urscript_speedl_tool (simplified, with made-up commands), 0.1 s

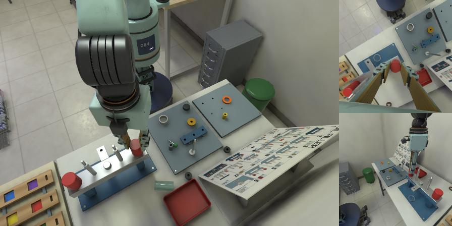R -108 573 268, -1 100 0, 99 1 -12, 40. Base. Camera 764, 0 83 56, 100 0 0

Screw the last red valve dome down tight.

speedl(in_tool([0.000, 0.000, 0.000, -0.07, 0.02, 0.26]), a=5)
rq_move(209)
set_base([0.000, 0.000, 0.00])
